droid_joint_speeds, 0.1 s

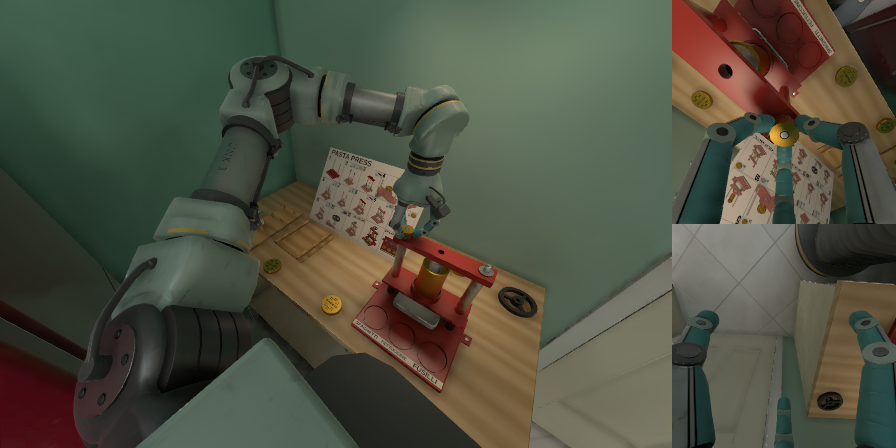R joints 81 59 -67 123 -135 134 126, 399 -288 191, 0 0 -100, 37 93 0, 142, tips 0 -82 147, 71 41 147, -71 41 147. L joints 122 39 -115 103 -97 98 -162, 481 210 256, 0 0 -100, -99 15 0, 25, tips 0 21 145, 17 -9 145, -17 -10 145. Torso joints 309. Base. Head 44 39. Camera 87 59 594, 56 53 -64, 69 -72 0

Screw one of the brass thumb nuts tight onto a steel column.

[0.00, 0.00, 0.00, 0.00, 0.00, 0.00, 0.00, 0.00, 0.000, 0.000, 0.000, 0.000, 0.000, 0.000, 0.000, 0.000, 0.000, 0.01, -0.01, 0.00, 0.02, -0.03, 0.01, 0.22, 0.93, 0.000, 0.054, 0.030, 0.065, -0.040, 0.040, -0.075, -0.025, 0.040, 0.000, 0.000, 0.000, 0.00, 0.00, 0.00]
